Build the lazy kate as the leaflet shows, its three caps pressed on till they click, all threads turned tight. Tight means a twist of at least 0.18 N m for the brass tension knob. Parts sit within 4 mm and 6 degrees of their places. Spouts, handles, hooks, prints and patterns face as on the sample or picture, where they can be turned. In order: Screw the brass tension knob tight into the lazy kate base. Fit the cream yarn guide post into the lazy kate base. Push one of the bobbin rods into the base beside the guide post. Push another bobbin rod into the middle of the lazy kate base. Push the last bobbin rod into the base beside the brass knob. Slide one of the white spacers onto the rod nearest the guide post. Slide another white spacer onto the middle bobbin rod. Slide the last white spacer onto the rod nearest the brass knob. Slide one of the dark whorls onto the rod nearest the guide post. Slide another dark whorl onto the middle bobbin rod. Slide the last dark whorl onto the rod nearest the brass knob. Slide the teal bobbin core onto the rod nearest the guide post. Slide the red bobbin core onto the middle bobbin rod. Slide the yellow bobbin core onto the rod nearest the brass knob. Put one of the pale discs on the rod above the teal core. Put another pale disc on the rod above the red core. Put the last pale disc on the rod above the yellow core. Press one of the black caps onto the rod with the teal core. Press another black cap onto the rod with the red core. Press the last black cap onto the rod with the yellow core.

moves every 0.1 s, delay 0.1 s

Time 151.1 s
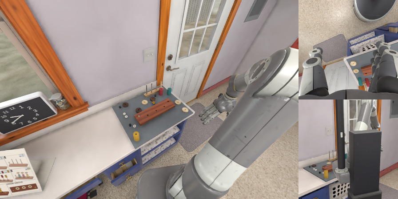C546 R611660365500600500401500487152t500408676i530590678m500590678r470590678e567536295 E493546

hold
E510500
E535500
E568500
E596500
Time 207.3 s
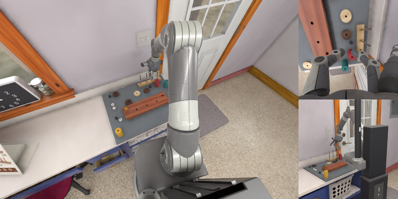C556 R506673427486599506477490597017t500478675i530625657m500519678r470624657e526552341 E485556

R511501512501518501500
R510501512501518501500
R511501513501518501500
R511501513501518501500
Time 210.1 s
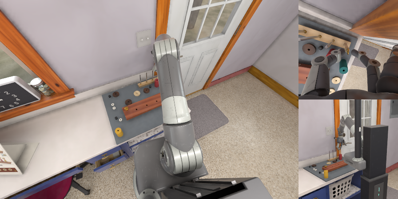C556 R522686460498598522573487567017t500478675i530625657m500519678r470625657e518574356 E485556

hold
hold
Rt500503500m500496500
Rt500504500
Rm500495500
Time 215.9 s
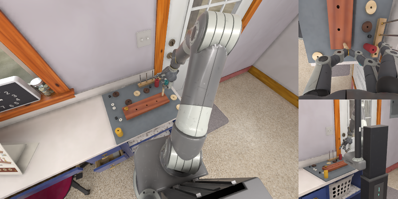C556 R530678405478597505458486590000t500488675i530596676m500508678r470596675e543543330 E485556

R501504500
R500505500
hold
hold
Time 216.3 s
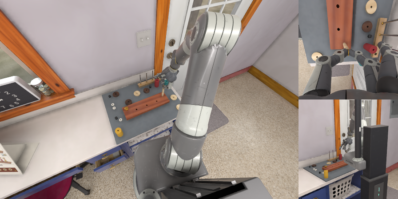C556 R530678405478597505459486590000t500489675i530595676m500509678r470595676e543543330 E485556

hold
R500501499
R501497499
R503492502
R505489504
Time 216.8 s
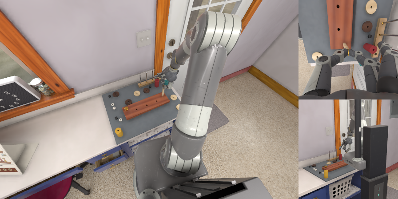C556 R531677405478597505459486590000t500489675i530595676m500508678r470595676e543542329 E485556

R505490505
R505494505
R503497503
hold
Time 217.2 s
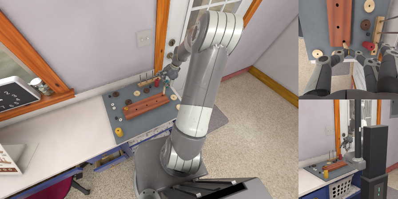C556 R533674407478597505459486590000t500489675i530595676m500508678r470595676e544542329 E485556

hold
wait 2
R497503497501500500500
R494506495
R494506495501500500500
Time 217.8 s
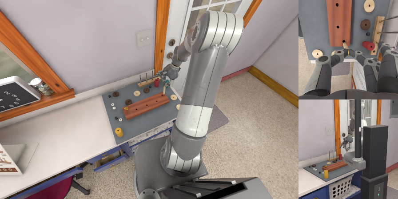C556 R532675406478597506458485590000t500489675i530595676m500508678r470595676e543542328 E485556

R496506496501500500500
R498505498
R499504499
R500504500
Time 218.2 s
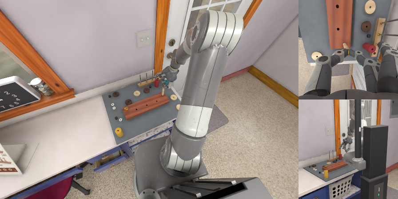C556 R530677405478597507459485590000t500489675i530595676m500508678r470595676e543542329 E485556

R500505500
R500504500
R500504500
hold
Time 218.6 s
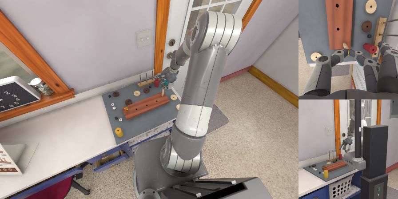C556 R530679405478597507459485590000t500489675i530595676m500508678r470595676e543543330 E485556

hold
hold
R500506500
R500509500
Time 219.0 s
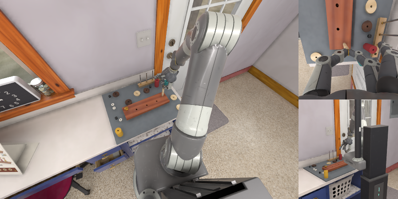C556 R530680405478597507459484590000t500489675i530595676m500509678r470595676e544543330 E485556

R500512500
R500514499
R500515499
R500515499
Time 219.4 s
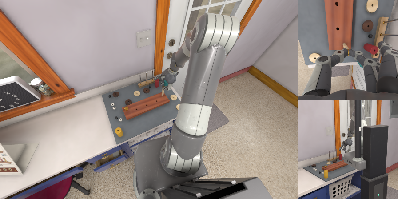C556 R530683405478597507459484590000t500489675i530595676m500509678r470595676e544545332 E485556

R500515499
R500514499
hold
hold
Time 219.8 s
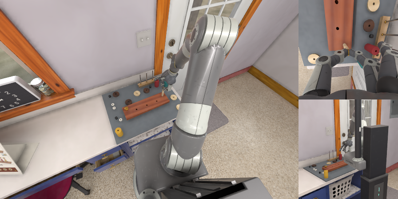C556 R530685406478597507459484590000t500489674i530595676m500509678r470595676e545546333 E485556

R500508499
R500505499
R499503499
R499501499t500520490m500468481
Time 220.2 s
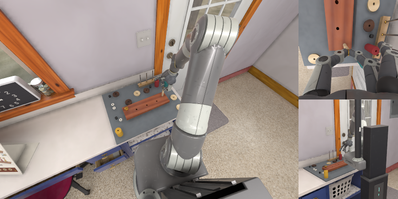C556 R530684405478597507459484590000t500489675i530595676m500509678r470595676e544545333 E485556

Rt500507497m500488495
Rt500499500m500501500
Rt500498500m500502500
Rt500497500m500503500
Rt500496500m500503500
R500501500t500490501i500514493m500509500r500514492
Rt500488501i500520489r500519489
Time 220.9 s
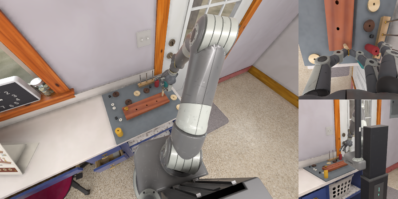C556 R530685405478597507459485590003t500486674i530595676m500513678r470595676e544545333 E485556

Rt500487501i500522486m500506500r500520488
Rt500496501i500516489m500502500r500518488
Rt500501501i500512491r500512491
Rt500503500r500508493
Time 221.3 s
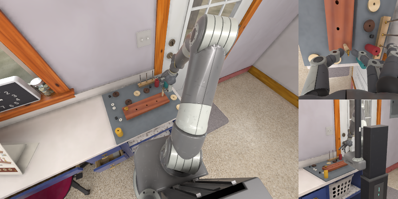C556 R530685405478597507459485590021t500475676i530619662m500520678r470619662e544545333 E485556

Rt500503500i500503497r500503497
Rr500505496
Ri500501498r500503497
R500499500i500504496r500505496
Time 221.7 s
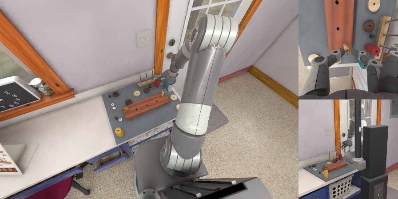C556 R530685405478597507459485590018t500478676i530620661m500520678r470623658e544545333 E485556

R500490500i500505496r500502498
R500479500
R499466501500499500500
R497459502500497500500
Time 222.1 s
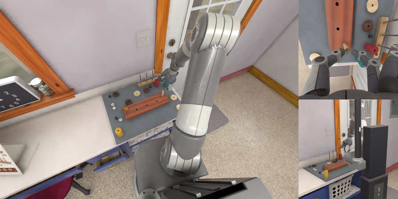C556 R530676405478597507458484589018t500478676i530624657m500520678r470625657e543541328 E485556

R492470510500492499500
R485487519500486498500
R481499523500483497500
R481503523501482497500
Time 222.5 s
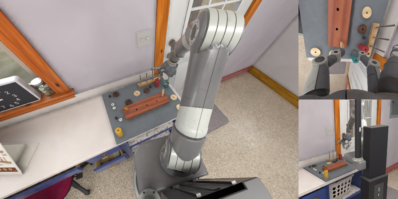C556 R524668411480598503442486580018t500478676i530625657m500520678r470625657e540542329 E485556

R482502521502482498500
R482502521502483498500
R482503522501483498500
R481503522501483498500
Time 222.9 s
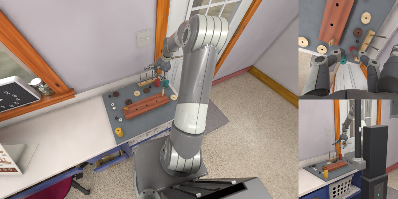C556 R517669420483598500424486564018t500478676i530625657m500520678r470625657e538549338 E485556

R482503521502483498500
R482502521503483498500
R481502521503482499500
R481503521502483499500
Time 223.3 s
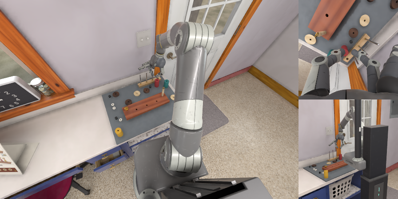C556 R509670430486599499409487541018t500478676i530625657m500520678r470625657e535557345 E485556

R482503522502483498500
R482502522503483499500
R482502521503483499500
R483503520503484499500
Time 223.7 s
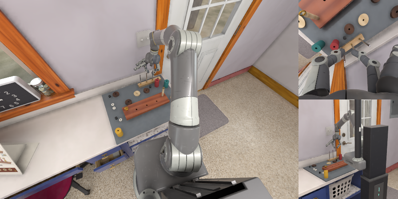C556 R501671439488599498402488514018t500478676i530625657m500520678r470625657e530566352 E485556

R484505518502486499500
R488508515502488500500
R492510509502492500500
R496510504501496500500
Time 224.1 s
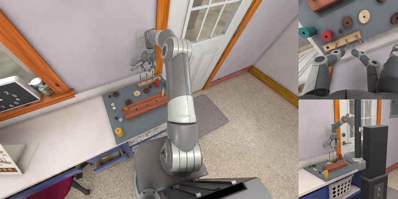C556 R495674446489599498401489494018t500478676i530625657m500520678r470625657e527574357 E485556

R498506502
hold
hold
hold
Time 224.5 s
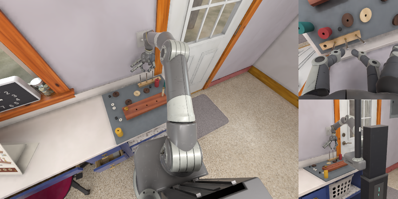C556 R494676447489599499401489491018t500478676i530625657m500520678r470625657e526576358 E485556

hold
R500509500
R500517500
R500519500
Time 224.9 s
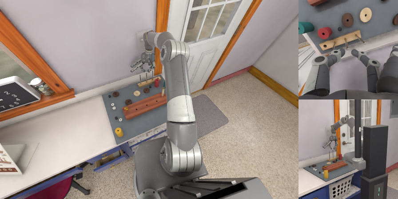C556 R494679447489599499401489492018t500478676i530625657m500520678r470625657e526577359 E485556

R500514500
R500507500
hold
hold
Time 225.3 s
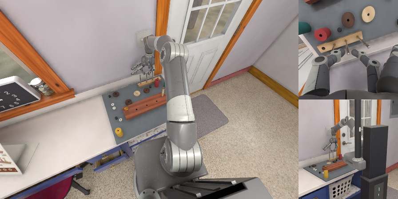C556 R494684447489599499401489492018t500478676i530625657m500520678r470625657e526579359 E485556

Rt500504500m500495500
Rt500505500
Rt500505500m500495500
Rt500505500m500494500
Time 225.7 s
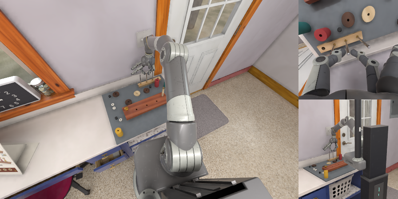C556 R494684447489599499401489492009t500483676i530625657m500515678r470625657e526579359 E485556

Rt500505500m500494500
Rt500505500m500494500
Rt500505498i500499501m500492496r500499501
Rt500515493i500495504m500476487r500494505
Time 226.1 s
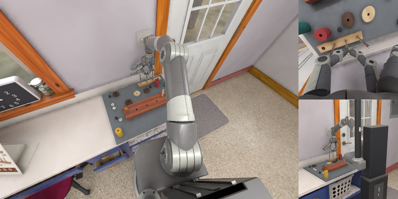C556 R494684447489599499401489492004t500485676i530625657m500512679r470625657e526579359 E485556

Rt500525486i500493506m500462476r500493506
Rt500527485i500493506m500459474r500493506
Rt500527485i500492506m500459474r500492506
Ri500492506r500492506
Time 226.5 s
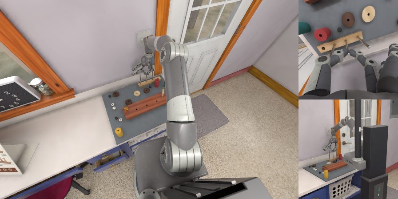C556 R494684447489599499401489492001t500487675i530616664m500511678r470616664e526579359 E485556

Ri500492506r500492506
Ri500492505r500492505
Ri500492505r500492505
R501498499i500492505r500492505
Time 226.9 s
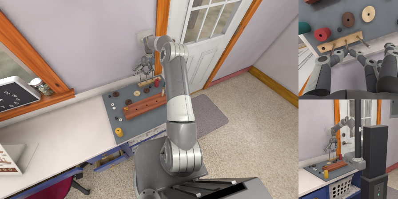C556 R494684447489599499401489492001t500487675i530606671m500511678r470606671e526579359 E485556

R501489499i500492505r500492505
R500477500
R500463498
R502457493
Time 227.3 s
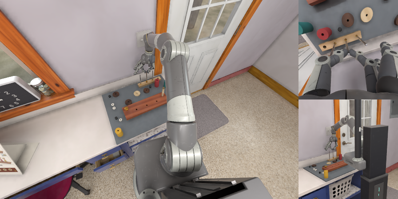C556 R495672446489599499401489492001t500487675i530600675m500511678r470599675e527574357 E485556

R509471478
R515491461
R519501453
R519503451
